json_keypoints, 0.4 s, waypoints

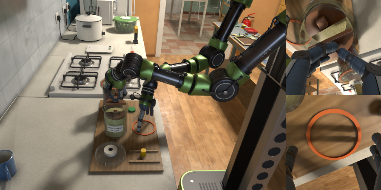R 543 32 58, 0 0 -100, -42 -91 0, 126, tips 0 -74 145, 12 73 146, -12 73 146. L 684 47 199, 2 -30 -96, 89 -42 15, 6, tips 0 16 145, 12 -1 144, -12 -12 147. Base. Camera 648 948 774, -8 -85 -53, -100 6 6
{"right": {"points": [542.7, 31.2, 177.8, 573.6, 98.0, 58.1, 511.9, -34.5, 57.5], "thumb": [0.0, -73.8, 145.2], "index": [11.5, 73.1, 146.2], "middle": [-11.5, 73.1, 146.2]}, "left": {"points": [682.4, 82.9, 313.6, 695.9, 41.9, 200.9, 673.0, 52.8, 197.1], "thumb": [0.0, 16.0, 145.2], "index": [11.5, -1.2, 144.2], "middle": [-11.5, -12.5, 146.7]}, "base": [0.0, 0.0, 0.000]}

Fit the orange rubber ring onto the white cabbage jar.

{"right": {"points": [542.5, 30.8, 145.7, 573.4, 97.4, 26.0, 511.7, -34.9, 25.5], "thumb": [0.0, -73.5, 145.3], "index": [11.5, 73.0, 146.3], "middle": [-11.5, 73.0, 146.3]}, "left": {"points": [681.0, 85.1, 271.7, 694.0, 43.8, 159.4, 676.1, 52.1, 156.0], "thumb": [0.0, 8.2, 142.7], "index": [11.5, 0.0, 143.7], "middle": [-11.5, 0.9, 141.0]}, "base": [0.0, -0.2, 0.000]}
